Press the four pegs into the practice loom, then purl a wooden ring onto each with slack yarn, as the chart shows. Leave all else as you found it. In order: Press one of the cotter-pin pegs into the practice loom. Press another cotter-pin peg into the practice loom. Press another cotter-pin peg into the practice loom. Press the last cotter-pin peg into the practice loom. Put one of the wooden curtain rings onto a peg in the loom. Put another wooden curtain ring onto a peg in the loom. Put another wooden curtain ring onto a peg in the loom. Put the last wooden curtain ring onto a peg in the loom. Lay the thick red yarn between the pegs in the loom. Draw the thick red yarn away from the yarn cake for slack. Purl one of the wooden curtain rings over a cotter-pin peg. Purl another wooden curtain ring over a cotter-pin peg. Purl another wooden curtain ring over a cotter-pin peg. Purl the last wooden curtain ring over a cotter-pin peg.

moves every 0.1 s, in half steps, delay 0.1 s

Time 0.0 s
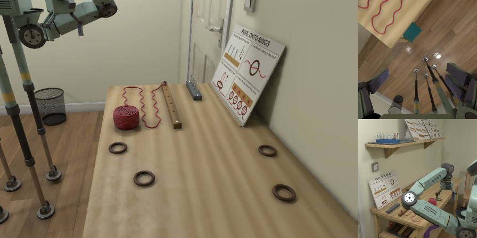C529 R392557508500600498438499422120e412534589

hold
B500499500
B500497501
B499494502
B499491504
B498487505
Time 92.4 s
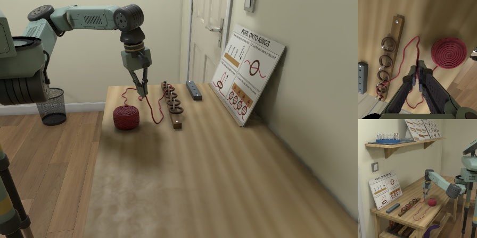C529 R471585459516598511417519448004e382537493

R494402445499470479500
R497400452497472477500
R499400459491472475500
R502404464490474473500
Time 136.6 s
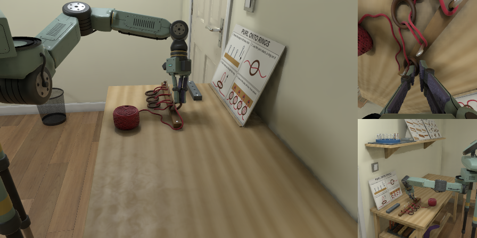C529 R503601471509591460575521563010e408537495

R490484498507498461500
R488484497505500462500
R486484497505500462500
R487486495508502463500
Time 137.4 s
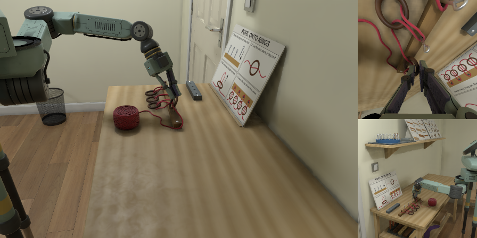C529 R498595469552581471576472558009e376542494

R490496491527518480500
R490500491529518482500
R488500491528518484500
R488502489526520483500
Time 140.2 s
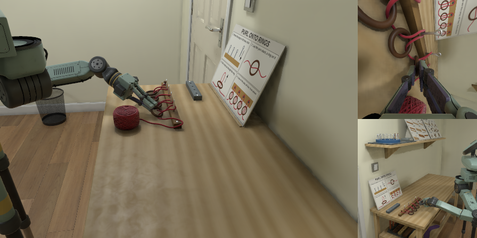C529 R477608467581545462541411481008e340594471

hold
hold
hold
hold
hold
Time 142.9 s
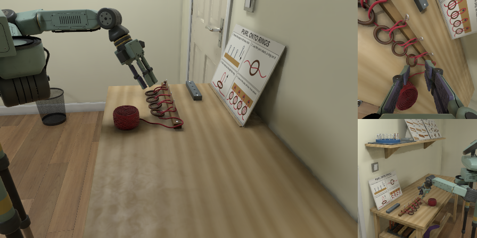C529 R474584472550585485569450447044e353543484

R498470520533520497540
R495470521533520497540
R497470522535520498538
R495470521533520499500
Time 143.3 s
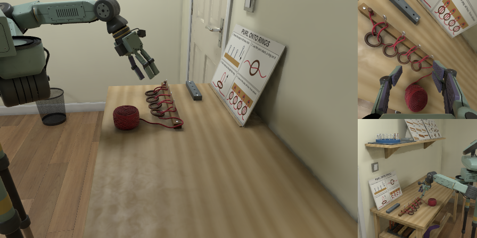C529 R473578476550586499559464428080e353539482

R496470519533520499500
R497468522533520497500
R498468520535520498500
R497468522535520498500
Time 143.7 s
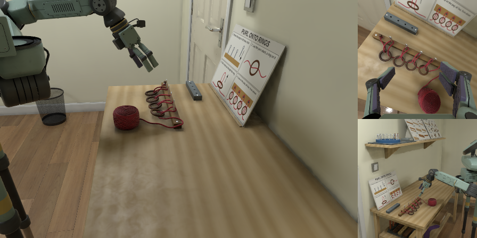C529 R472572480552585512548483414100e352536480

R498470520531518499500
R496478516525514499500
R498484510516510500500
R499492504508506500500
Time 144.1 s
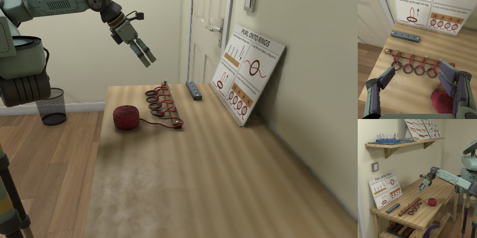C529 R472567483554581521538499408100e350535479

hold
hold
hold
hold
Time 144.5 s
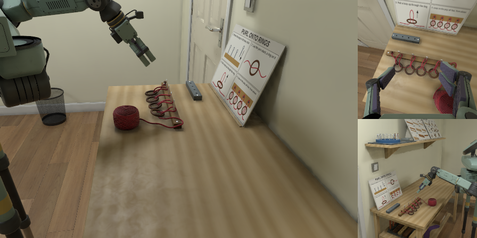C529 R472566484555581522537500407100e350535479

hold
hold
hold
hold
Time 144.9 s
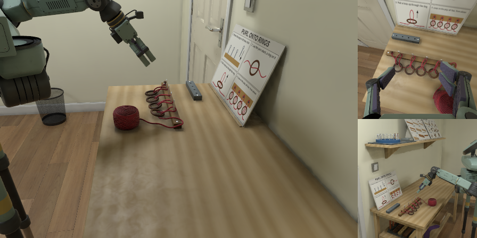C529 R472566484555581522537500407100e350535479

hold
hold
hold
hold
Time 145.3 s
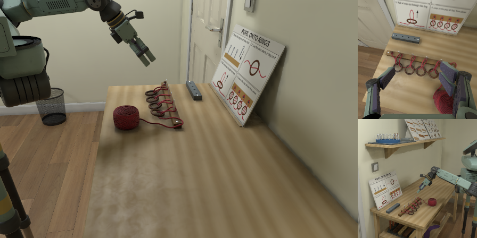C529 R472566484555581522537500407100e350535479

done
